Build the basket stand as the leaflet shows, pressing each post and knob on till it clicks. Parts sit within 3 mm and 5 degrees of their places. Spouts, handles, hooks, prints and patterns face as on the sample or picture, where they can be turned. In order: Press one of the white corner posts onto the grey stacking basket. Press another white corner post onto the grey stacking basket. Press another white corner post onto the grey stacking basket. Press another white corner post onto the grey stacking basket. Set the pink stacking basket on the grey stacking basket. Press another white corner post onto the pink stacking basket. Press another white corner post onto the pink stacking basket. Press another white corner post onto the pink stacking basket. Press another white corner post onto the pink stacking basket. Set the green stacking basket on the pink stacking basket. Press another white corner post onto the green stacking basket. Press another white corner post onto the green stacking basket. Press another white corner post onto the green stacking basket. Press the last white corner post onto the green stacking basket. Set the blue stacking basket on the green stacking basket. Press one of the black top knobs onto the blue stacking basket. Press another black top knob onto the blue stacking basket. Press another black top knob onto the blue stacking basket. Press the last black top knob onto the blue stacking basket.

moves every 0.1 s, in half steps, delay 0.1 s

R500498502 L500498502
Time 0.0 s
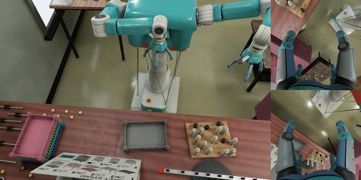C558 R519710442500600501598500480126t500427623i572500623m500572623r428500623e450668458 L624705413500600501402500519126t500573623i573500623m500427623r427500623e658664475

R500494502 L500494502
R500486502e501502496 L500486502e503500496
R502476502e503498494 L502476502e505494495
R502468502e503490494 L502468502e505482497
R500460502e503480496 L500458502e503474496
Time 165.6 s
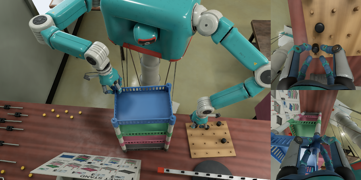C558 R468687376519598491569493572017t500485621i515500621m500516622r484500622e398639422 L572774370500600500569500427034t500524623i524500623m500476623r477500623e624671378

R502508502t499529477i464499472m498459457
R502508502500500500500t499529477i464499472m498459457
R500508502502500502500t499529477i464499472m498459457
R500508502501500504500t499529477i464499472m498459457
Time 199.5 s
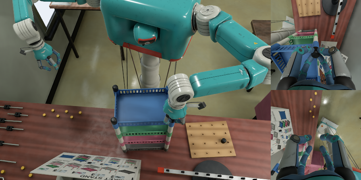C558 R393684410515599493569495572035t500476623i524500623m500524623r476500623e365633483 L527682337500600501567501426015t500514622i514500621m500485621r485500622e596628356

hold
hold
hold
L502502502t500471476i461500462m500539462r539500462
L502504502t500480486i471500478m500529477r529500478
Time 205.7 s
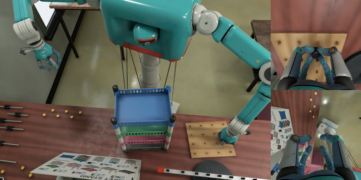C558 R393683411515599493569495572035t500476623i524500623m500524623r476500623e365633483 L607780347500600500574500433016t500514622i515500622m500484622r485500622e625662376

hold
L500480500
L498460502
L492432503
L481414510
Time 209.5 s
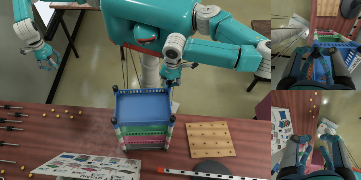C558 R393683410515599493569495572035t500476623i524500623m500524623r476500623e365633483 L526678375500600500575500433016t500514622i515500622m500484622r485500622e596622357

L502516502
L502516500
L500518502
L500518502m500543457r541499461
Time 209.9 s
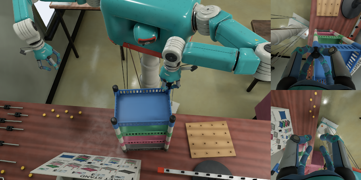C558 R393683410515599493569495572035t500476623i524500623m500524623r476500623e365633483 L526682375500600500575500433016t500514622i515500622m500484622r485500622e596624357

L502524500r541500459
L500524500
hold
hold
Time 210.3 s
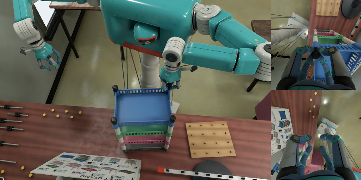C558 R393683411515599493569495572035t500476623i524500623m500524623r476500623e365633483 L526683375500600499575500433016t500514622i515500621m500484622r485500621e596625357

L500506500
L500492500
L500490500
hold
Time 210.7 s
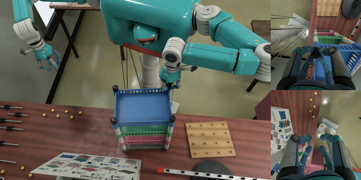C558 R393684410515599494569494572035t500476623i524500623m500524623r476500623e365633483 L526682375500600500575500433016t500514622i515500621m500484622r485500621e596625357

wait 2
Lt500469475i460500462m500542460r540500462
L500500502t500483490i476500485m500525485r524500485
L500504502t500501500i499500500m500501500r501500500
Lt500502500i501500500m500499500r499500500
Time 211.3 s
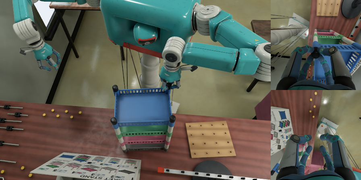C558 R393683410515599493569495572035t500476623i524500623m500524623r476500623e365633483 L526682375500600500575500433017t500515622i516500622m500484622r485500622e595624357

Lt500502500i502500500m500498500r498500500
Lt500502499i502500499m500497499r497500499
Lt500505500i504500500m500495500r495500500
Lt500505501i505500501r495500501
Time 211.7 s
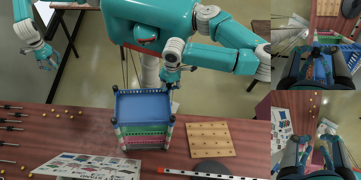C558 R393683410515599493569495572035t500476623i524500623m500524623r476500623e365633483 L526683375500600500575500433024t500518622i519500622m500481622r482500622e595625357

Lt500504501r496500501
L502494502r497500501
L502470502m500499500
L502442500t500501500
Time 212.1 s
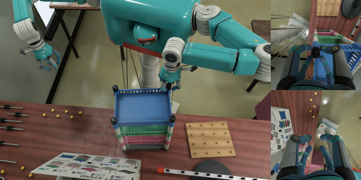C558 R393683410515599493569495572035t500476623i524500623m500524623r476500623e365633483 L526682375500600500575500433032t500523623i523500623m500477623r477500623e596625357

L513424492
L529418479
L555442462
L575474447
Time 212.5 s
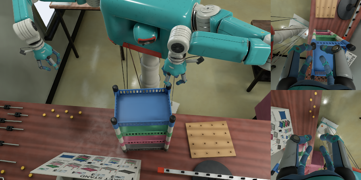C558 R393683411515599493569495572035t500476623i524500623m500524623r476500623e365633483 L530666372500600500575500433034t500524623i523500623m500477623r476500623e600618360

L584494438
L582498440
L569498450
L553498462
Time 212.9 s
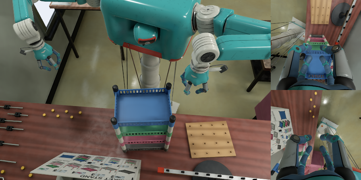C558 R393683410515599493569495572035t500476623i524500623m500524623r476500623e365633483 L547665359500600500575500433034t500524623i523500623m500477623r476500623e617619371

L529498479
hold
hold
L500498502
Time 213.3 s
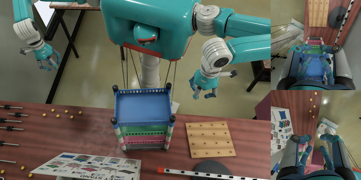C558 R393683410515599493569495572035t500476623i524500623m500524623r476500623e365633483 L553665355500600500575500433034t500524623i523500623m500477623r476500623e622619375

hold
hold
hold
hold
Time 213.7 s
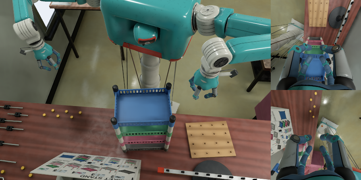C558 R393683411515599493569495572035t500476623i524500623m500524623r476500623e365633483 L553665355500600500575500433034t500524623i523500623m500477623r476500623e622619375

hold
hold
hold
hold
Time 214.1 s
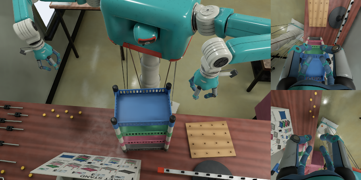C558 R393683411515599493569495572035t500476623i524500623m500524623r476500623e365633483 L553665355500600500575500433034t500524623i523500623m500477623r476500623e622619375

hold
hold
hold
hold
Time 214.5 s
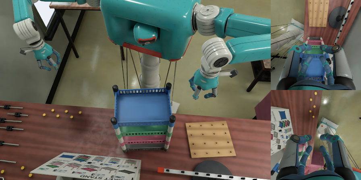C558 R393683411515599493569495572035t500476623i524500623m500524623r476500623e365633483 L553665355500600500575500433034t500524623i523500623m500477623r476500623e622619375

done
